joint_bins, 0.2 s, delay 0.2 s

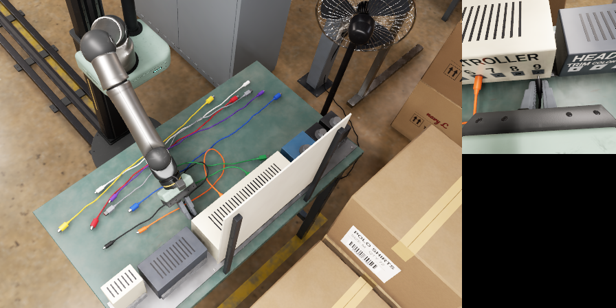R joints 39 47 26 89 -8 8 -20, 732 -210 959, 68 0 -73, 0 -100 0, 11. Torso joints 542. Camera 1180 -584 2336, -33 39 -86, 68 73 7

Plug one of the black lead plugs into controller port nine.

125 131 127 122 128 131 129 0 128
